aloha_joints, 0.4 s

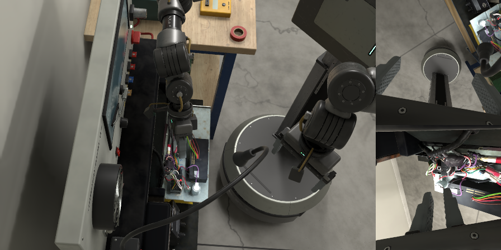R joints 74 29 -78 87 -61 -12 171, 631 -106 120, 29 44 -85, -45 -72 -53, 17. L joints 130 15 -117 87 -77 39 157, 549 166 381, 0 0 -100, 0 -100 0, 110. Torso joints 885. Camera 1022 233 1271, -36 -30 -88, -74 67 7
[2.274, 0.267, -2.050, 1.523, -1.350, 0.685, 2.738, 1.00, 1.299, 0.504, -1.356, 1.510, -1.067, -0.204, 2.989, 0.15, 0.885]

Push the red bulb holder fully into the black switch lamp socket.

[2.275, 0.267, -2.051, 1.521, -1.350, 0.687, 2.735, 1.00, 1.280, 0.474, -1.340, 1.490, -1.079, -0.251, 3.011, 0.15, 0.884]
